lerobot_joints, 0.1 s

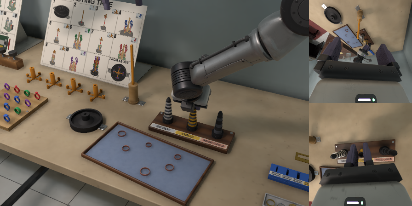R joints -12 49 -76 101 -50 -57 -67, 130 -270 109, 63 -2 -78, -3 -100 0, 16. L joints 23 20 -62 118 46 -102 117, 279 13 319, -20 -18 -96, 67 -74 0, 94. Torso joints 728. Base. Camera -669 -430 670, 77 27 -57, 34 -94 0
{"right_j1.pos": -12.3, "right_j2.pos": 49.1, "right_j3.pos": -75.9, "right_j4.pos": 101.3, "right_j5.pos": -49.9, "right_j6.pos": -57.3, "right_j7.pos": -67.0, "right_grip.pos": 18, "left_j1.pos": 22.9, "left_j2.pos": 20.5, "left_j3.pos": -62.4, "left_j4.pos": 118.0, "left_j5.pos": 46.0, "left_j6.pos": -101.6, "left_j7.pos": 116.9, "left_grip.pos": 100, "t1.pos": 728.1, "forward.pos": 0.0, "left.pos": 0.0, "turn_left.pos": 0.0}

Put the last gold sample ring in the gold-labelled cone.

{"right_j1.pos": -12.3, "right_j2.pos": 49.2, "right_j3.pos": -75.9, "right_j4.pos": 101.3, "right_j5.pos": -49.9, "right_j6.pos": -57.3, "right_j7.pos": -67.0, "right_grip.pos": 33, "left_j1.pos": 22.9, "left_j2.pos": 20.5, "left_j3.pos": -62.4, "left_j4.pos": 118.0, "left_j5.pos": 46.0, "left_j6.pos": -101.6, "left_j7.pos": 116.9, "left_grip.pos": 100, "t1.pos": 728.1, "forward.pos": -0.1, "left.pos": 0.1, "turn_left.pos": 0.0}
